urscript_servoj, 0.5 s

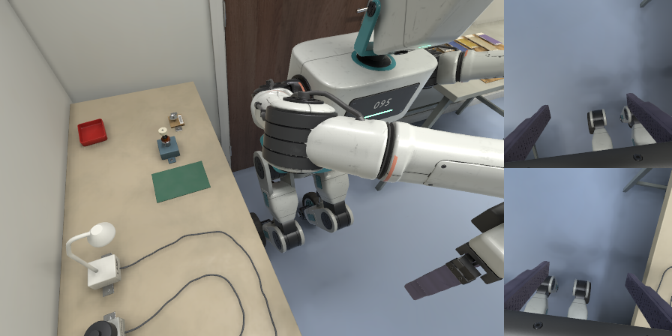R joints 125 22 -105 73 -59 98 -131, 501 -126 221, 0 0 -100, 0 -100 0, 128. L joints 121 29 -98 80 -64 102 -128, 486 152 215, 0 0 -100, 0 -100 0, 128. Torso joints 258. Base. Camera 486 -488 654, -56 26 -79, 38 93 4
servoj([2.1782, 0.3810, -1.8345, 1.2765, -1.0303, 1.7160, -2.2817]) # right
rq_move(0) # right
servoj([2.1131, 0.4983, -1.7093, 1.4006, -1.1215, 1.7728, -2.2261]) # left
rq_move(0) # left
set_torso([0.258])
set_base([0.000, 0.000, 0.0000])

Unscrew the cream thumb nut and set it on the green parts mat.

servoj([2.1795, 0.3868, -1.8339, 1.2818, -1.0305, 1.7162, -2.2816]) # right
servoj([2.1128, 0.4947, -1.7089, 1.4001, -1.1215, 1.7725, -2.2233]) # left
set_base([0.008, 0.000, -0.2221])
